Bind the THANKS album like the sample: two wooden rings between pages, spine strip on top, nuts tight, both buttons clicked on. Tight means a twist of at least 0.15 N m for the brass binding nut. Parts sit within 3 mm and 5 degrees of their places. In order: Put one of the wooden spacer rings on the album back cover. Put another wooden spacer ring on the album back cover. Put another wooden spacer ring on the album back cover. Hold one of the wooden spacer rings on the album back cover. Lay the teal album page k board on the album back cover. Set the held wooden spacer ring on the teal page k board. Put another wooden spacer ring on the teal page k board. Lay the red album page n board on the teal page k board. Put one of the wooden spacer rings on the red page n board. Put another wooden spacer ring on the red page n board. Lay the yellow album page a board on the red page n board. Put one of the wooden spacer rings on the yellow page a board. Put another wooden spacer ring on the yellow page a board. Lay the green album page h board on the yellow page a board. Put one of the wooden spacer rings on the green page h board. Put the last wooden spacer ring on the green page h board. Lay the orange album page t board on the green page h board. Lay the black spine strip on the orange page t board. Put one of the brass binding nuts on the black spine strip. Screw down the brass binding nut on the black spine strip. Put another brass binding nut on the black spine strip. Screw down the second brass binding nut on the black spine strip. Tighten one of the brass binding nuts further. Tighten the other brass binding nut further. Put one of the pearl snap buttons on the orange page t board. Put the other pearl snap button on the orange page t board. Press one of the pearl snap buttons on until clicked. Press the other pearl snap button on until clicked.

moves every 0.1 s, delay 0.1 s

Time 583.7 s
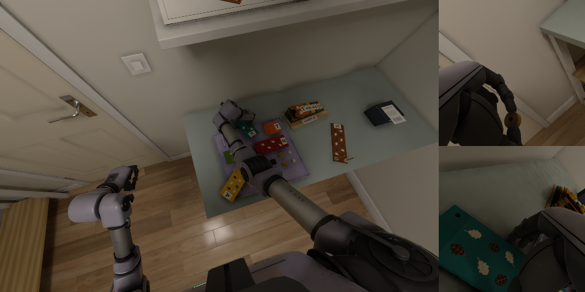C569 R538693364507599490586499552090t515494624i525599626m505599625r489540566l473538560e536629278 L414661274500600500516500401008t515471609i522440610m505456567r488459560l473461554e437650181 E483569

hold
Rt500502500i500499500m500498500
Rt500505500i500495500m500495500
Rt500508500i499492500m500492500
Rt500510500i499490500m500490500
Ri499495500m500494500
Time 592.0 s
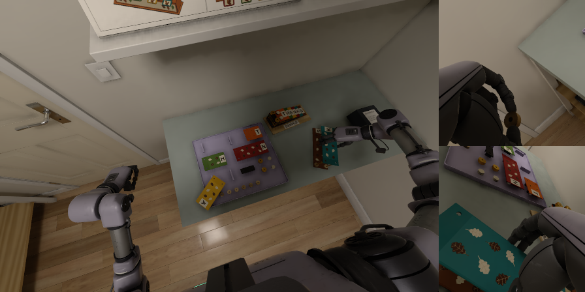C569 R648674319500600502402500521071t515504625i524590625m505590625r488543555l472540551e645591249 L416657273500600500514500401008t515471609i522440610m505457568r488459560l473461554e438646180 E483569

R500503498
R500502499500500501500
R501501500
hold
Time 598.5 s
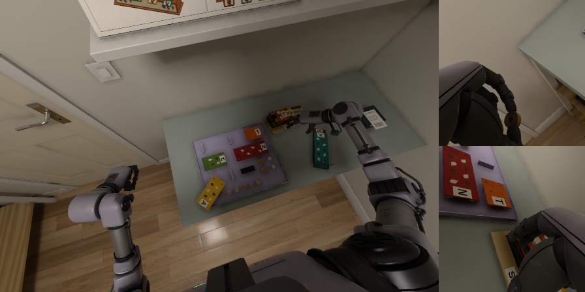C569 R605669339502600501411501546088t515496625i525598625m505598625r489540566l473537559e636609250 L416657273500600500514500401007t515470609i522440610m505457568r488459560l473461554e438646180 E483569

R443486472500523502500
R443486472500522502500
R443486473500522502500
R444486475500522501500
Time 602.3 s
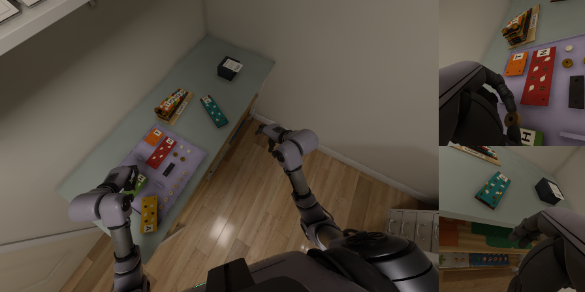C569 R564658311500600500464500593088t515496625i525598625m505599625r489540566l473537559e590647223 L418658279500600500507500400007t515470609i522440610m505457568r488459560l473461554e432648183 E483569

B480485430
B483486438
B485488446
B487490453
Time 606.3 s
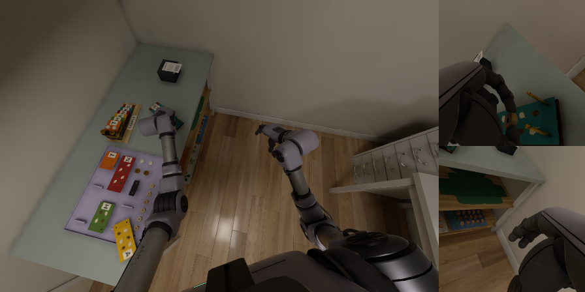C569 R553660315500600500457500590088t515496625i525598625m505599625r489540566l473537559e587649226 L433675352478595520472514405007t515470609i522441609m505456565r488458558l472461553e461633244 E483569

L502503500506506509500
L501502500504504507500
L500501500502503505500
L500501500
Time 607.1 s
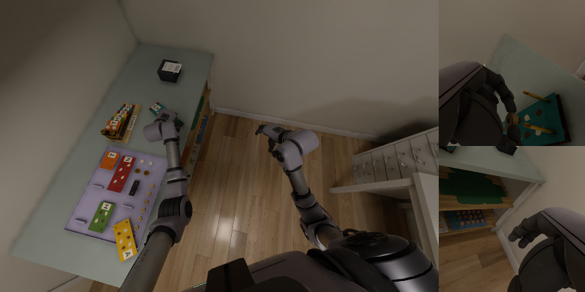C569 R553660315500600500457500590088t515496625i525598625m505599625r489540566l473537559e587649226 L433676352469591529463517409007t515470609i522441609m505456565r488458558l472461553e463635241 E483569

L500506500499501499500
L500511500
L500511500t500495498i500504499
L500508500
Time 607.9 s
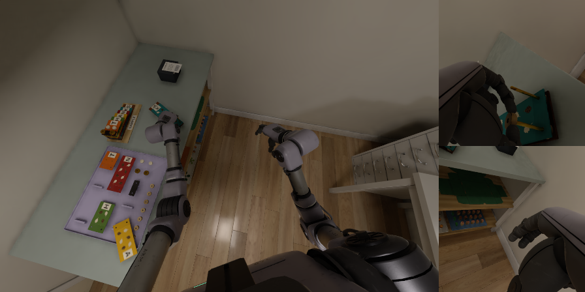C569 R553660315500600500457500590088t515496625i525598625m505599625r489540566l473537559e587649226 L433682352472592527464516408006t514469608i522441610m505456565r488458558l472461553e462635242 E483569

L499505501494491493500
L499505501493489492500
L499506500493488490500
L499507500493488489500
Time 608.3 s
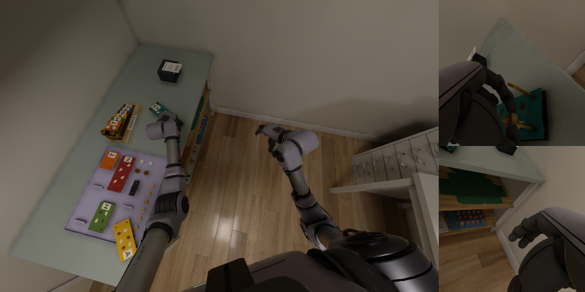C569 R553660315500600500457500590088t515496625i525598625m505599625r489540566l473537559e587649226 L433684352480597514480510403006t514469608i522441610m505456565r488458558l472461553e460632246 E483569

L499507500493489489500
L500507500493489489500
L499508501495491490500
L499510500496493492500
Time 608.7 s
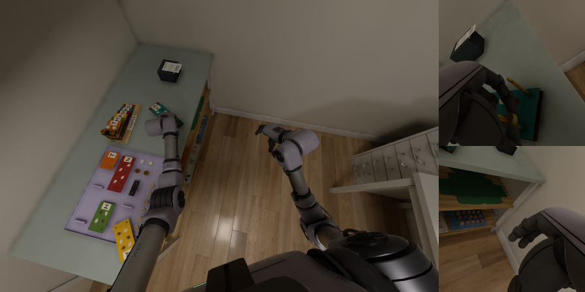C569 R553660315500600500457500590088t515496625i525598625m505599625r489540566l473537559e587649226 L433687352493600504496503400006t515470608i522441610m505456564r488458558l472461553e457628250 E483569

L500513499497496494500
L501516498497497496500
L502518497
L501513499
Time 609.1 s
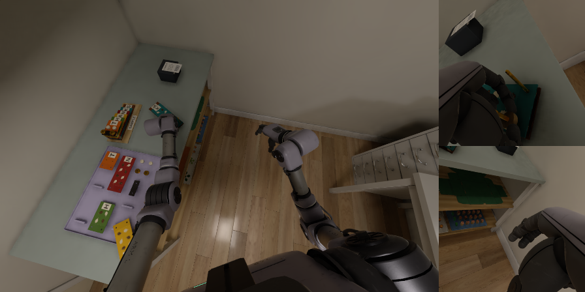C569 R553660315500600500457500590088t515496625i525598625m505599625r489540566l473537559e587649226 L434692351500600500501500400005t515469608i522441609m505456564r488458558l472461553e455626252 E483569

hold
hold
Lt501496499i500504498
hold
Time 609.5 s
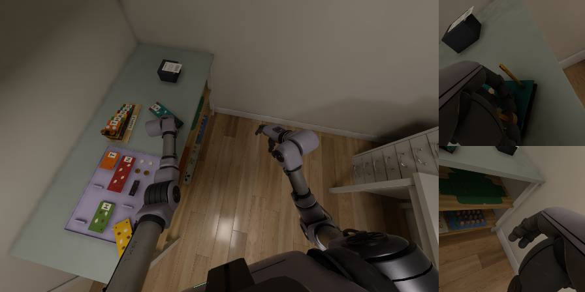C569 R553660315500600500457500590088t515496625i525598625m505599625r489540566l473537559e587649226 L433693351500600500501500400005t515469608i522441609m505456564r488458558l472461553e454625252 E483569

L501501500500500500500t501497499i500503499
Lt500499500i500501500
Lt499500500i500499500
Lt500501500
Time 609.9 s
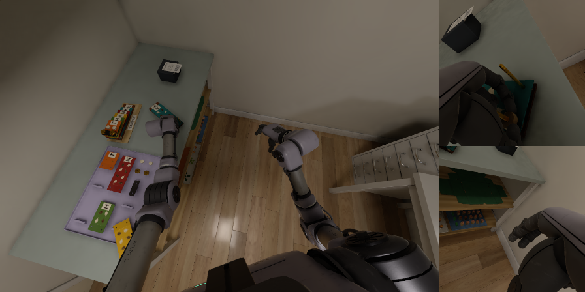C569 R553660315500600500457500590088t515496625i525598625m505599625r489540566l473537559e587649226 L434693351500600500501500400006t515469609i522441610m505456564r488458558l472461553e454625253 E483569

Li500499500
Lt500502500i500499500
Lt500503500i500497500
L500500500t500506500i501492500m500500502r500501502l500501502
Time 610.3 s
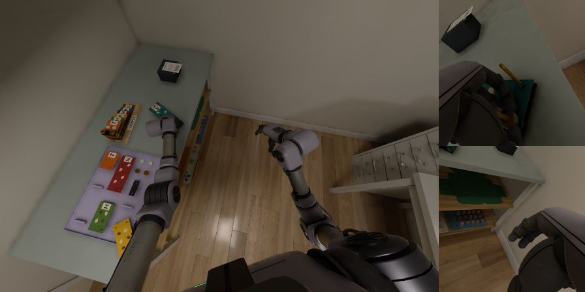C569 R553660315500600500457500590088t515496625i525598625m505599625r489540566l473537559e587649226 L434693351500600500501500400010t515472608i522438610m505456565r488458558l472461553e454625253 E483569

Lm500502505r500501505l500501504
Lt500502500i500496500m500503506r500502506l500501505
Lm500502507r500501505l500501504
Lt500499500m500500506r500501503l500501503
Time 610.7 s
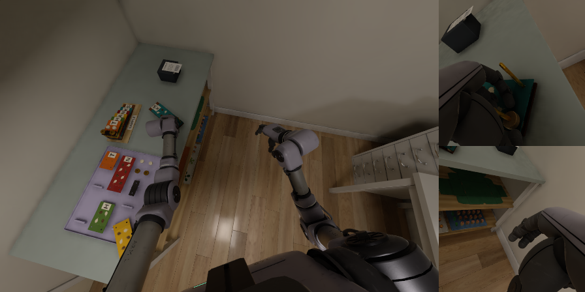C569 R553660315500600500457500590088t515496625i525598625m505599625r489540566l473537559e587649226 L434693351500600500501500400015t515475608i523432610m505459571r489460564l473462558e454625253 E483569

L500498500m500498506r500500502
L500490500m500497505
L500480499m500498500r500500501
L499466497500501500500m500500498
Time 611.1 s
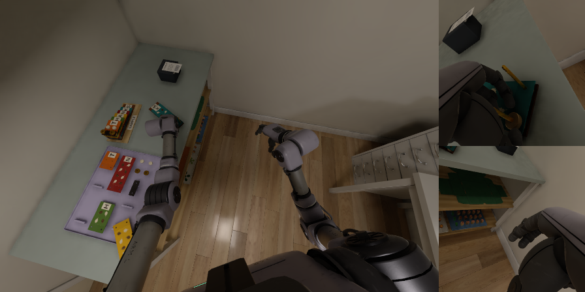C569 R553660315500600500457500590088t515496625i525598625m505599625r489540566l473537559e587649226 L434689351500600500501500400016t515475608i523432610m505456577r489460566l473463559e455626251 E483569

L498459490500503500500
L493465473500508500500
L489479453499512500500
L486490440499515499500
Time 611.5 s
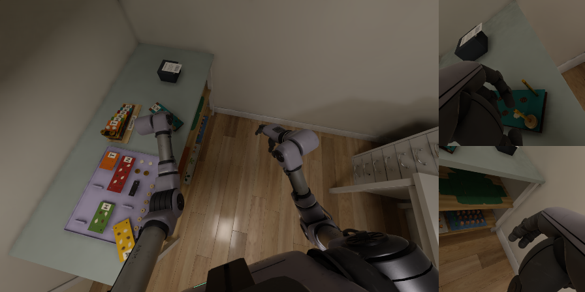C569 R553660315500600500457500590088t515496625i525598625m505599625r489540566l473537559e587649226 L431676341499600500491500400015t515475608i523432610m505457575r489460566l473463559e456634243 E483569

L485493436499516499500
L485495437499517500500
L485497439499516500500
L485499438499516499500
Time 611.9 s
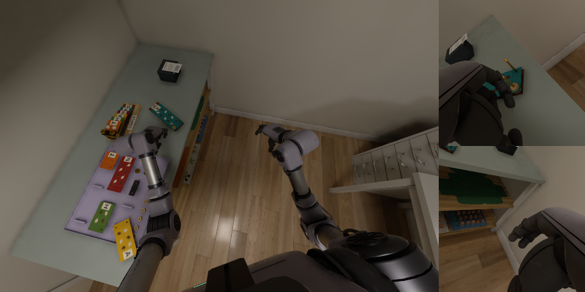C569 R554660315500600500457500590088t515496625i525598625m505599625r489540566l473537559e587649226 L425673316499600501469500405015t515475608i523432610m505457575r489460566l473463559e450646224 E483569

L484501438499516499500
L484504436499517499500
L485508439499516499500
L485513439499516499500
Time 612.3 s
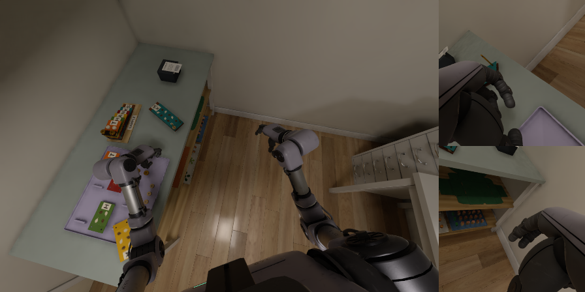C569 R553660315500600500457500590088t515496625i525598625m505599625r489540566l473537559e588649226 L419675291499600500449500414015t515475608i523432610m505457575r489460566l473463559e434650201 E483569

L485517440500515499500
L486520441500515499500
L487522444499514499500
L489522456499511499500
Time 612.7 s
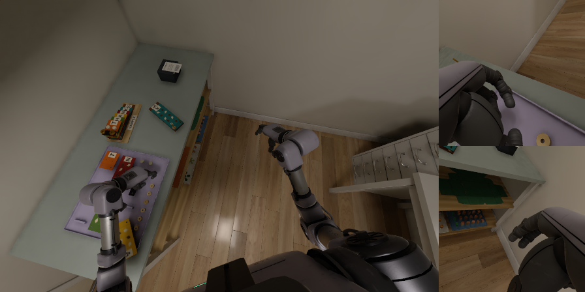C569 R553660315500600500457500590088t515496625i525598625m505599625r489540566l473537559e588649226 L413683265500600500431500428015t515475608i523432610m505457575r489460566l473463559e415642174 E483569

L492520470500508500500
L496513485
hold
hold
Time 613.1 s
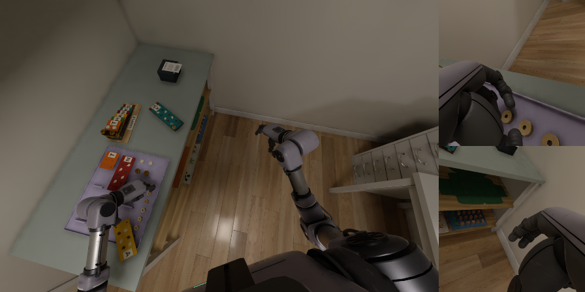C569 R553660315500600500457500590088t515496625i525598625m505599625r489540566l473537559e587649226 L412688259500600500427500432015t515475608i523432610m505457575r489460566l473463559e410637166 E483569

hold
L499512501
L499523501
L500523501
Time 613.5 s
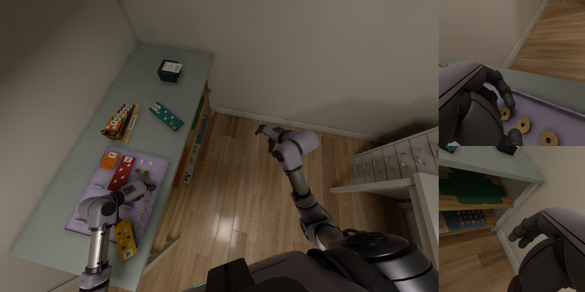C569 R553660315500600500457500590088t515496625i525598625m505599625r489540566l473537559e587649226 L411692260500600500427500432015t515475608i523432610m505457575r489460566l473463559e413639168 E483569

L500515500
L500507500
L500503500
hold
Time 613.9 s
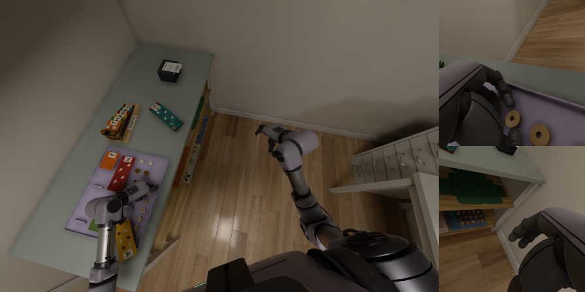C569 R553660315500600500457500590088t515496625i525598625m505599625r489540566l473537559e587649226 L411696260500600500427500432015t515475608i523433610m505457575r489460566l473463559e416641169 E483569

hold
Lt500499500i500502500
Lt500496500i499505500
hold
Lt500496500i499505500
Li499505500
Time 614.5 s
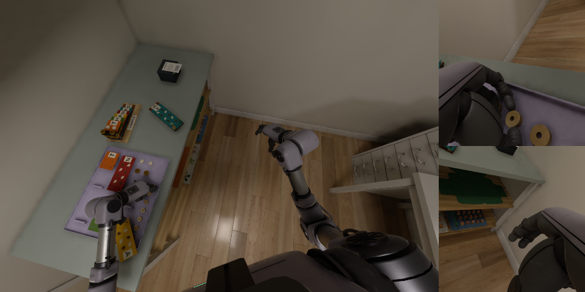C569 R553660315500600500457500590088t515496625i525598625m505599625r489540566l473537559e587649226 L411696260500600500427500432009t515471609i522437610m505457575r489460566l473463559e416641169 E483569

Lt500502500i500501500
Lt501500499i500502499m500500499r500500499
Lt501498498i500503498m500500497r500500497l500500498
hold
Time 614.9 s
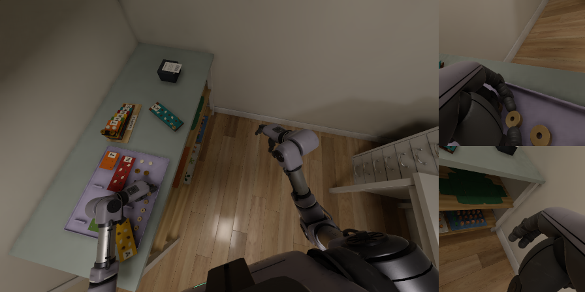C569 R553660315500600500457500590088t515496625i525598625m505599625r489540566l473537559e587649226 L411696260500600500427500432009t516472608i522439609m505457573r489460565l473463559e416641169 E483569

Lt500495499i500504499m500500497r500500497l500500497
Lm500500497r500500497
Lm500500497l500500498
Li500505498m500500497r500500497l500500498
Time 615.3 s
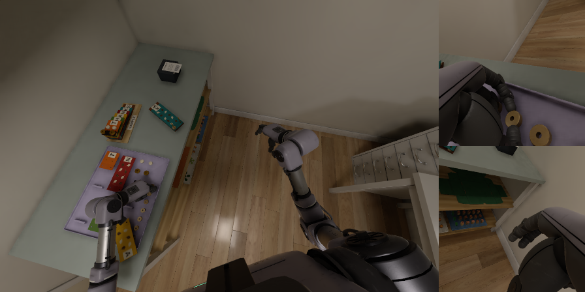C569 R553660315500600500457500590088t515496625i525598625m505599625r489540566l473537559e587649226 L411696260500600500427500432007t515470608i522440610m505457569r489460561l473463556e416641169 E483569

Lm500500497l500500498
Lt501496499m500500497r500499498l500499498
hold
L500495500m500499498r500499499l500499499
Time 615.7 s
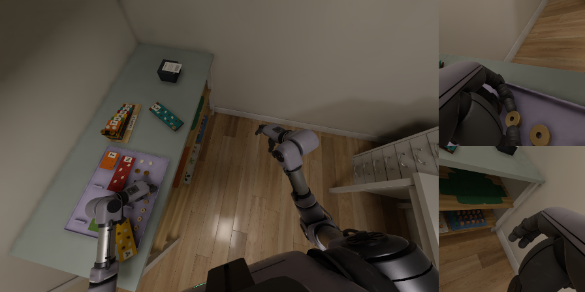C569 R553660315500600500457500590088t515496625i525598625m505599625r489540566l473537559e587649226 L411696260500600500427500432007t515471608i522440610m505457566r488459559l473462553e416641169 E483569

L500488500
L500477500
L500466500r500499499l500499499
L499454500
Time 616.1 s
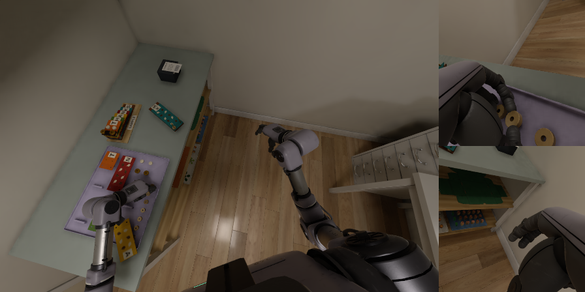C569 R553660315500600500457500590088t515496625i525598625m505599625r489540566l473537559e587649226 L411690260500600500427500432008t515471608i522440610m505456565r488459558l473461553e411637167 E483569

L499448500
L499453500
L500465500
L501481500
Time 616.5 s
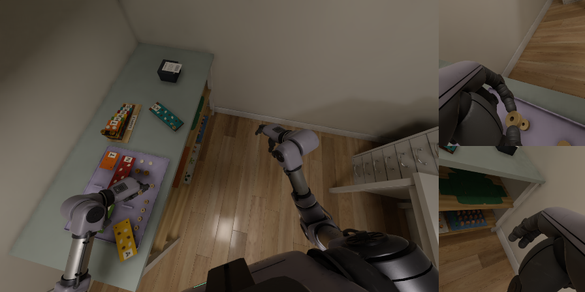C569 R553660315500600500457500590088t515496625i525598625m505599625r489540566l473537559e587649226 L411671260499600500427499432008t515471608i522440610m505456565r488458557l472460552e396625164 E483569

hold
hold
hold
B501499499
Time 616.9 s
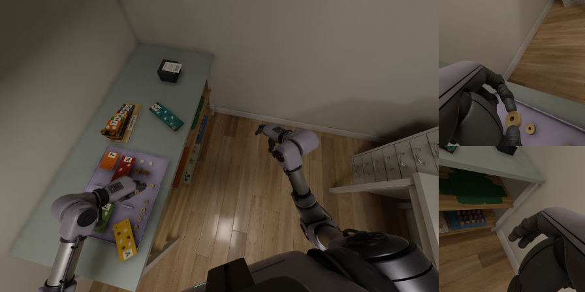C569 R554660315500600500457500590088t515496625i525598625m505599625r489540566l473537559e587649226 L411667260500600500427500432008t515471608i522440610m505456565r488458557l472460552e394623164 E483569

B507494490
B518484473
B530473454
B538465441
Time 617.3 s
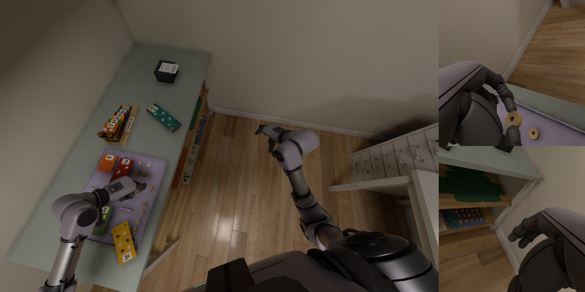C570 R562660319500600500461500592088t515496625i525598625m505599625r489540566l473537559e591649228 L417667270500600500424500435008t515471608i522440610m505456565r488458557l472460552e396623176 E483569

B541461436
B538464440
B530472453
B519482470
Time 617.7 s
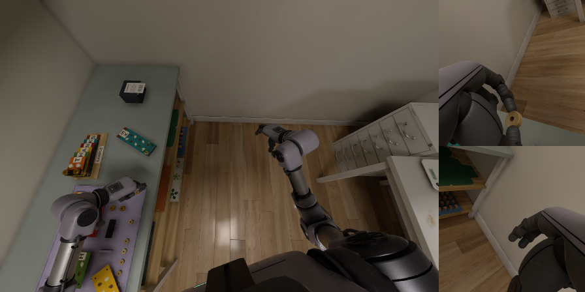C569 R561661320500600500460500592088t515496625i525598625m505599625r489540566l473537559e592650229 L416669269500600500425500434008t515471608i522440610m505456565r488458557l472460552e397624177 E483569

hold
hold
hold
hold
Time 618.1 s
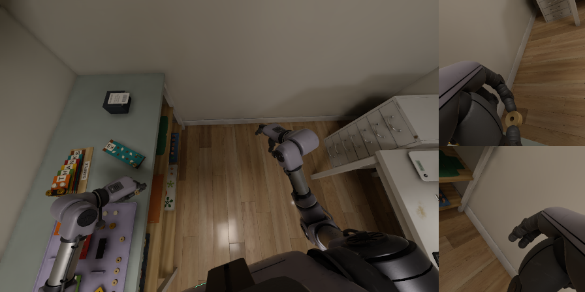C568 R555662319500600500456500590088t515496625i525598625m505599625r489540566l473537559e591651231 L414670262500600500428500431008t515471608i522440610m505456565r488458557l472460552e399625166 E483569

hold
hold
hold
L494502515500501500500
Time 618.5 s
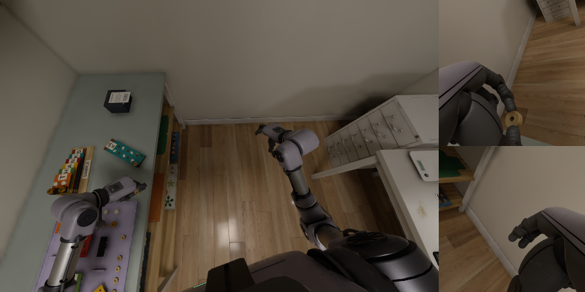C569 R553659318500600500456500590088t515496625i525598625m505599625r489540566l473537559e588648229 L411666261500600500428500431008t515471608i522440610m505456565r488458557l472460552e395622165 E483569

L488504531500503500500
L484504547500505500500
L481505554500506500500
L480505557500506500500
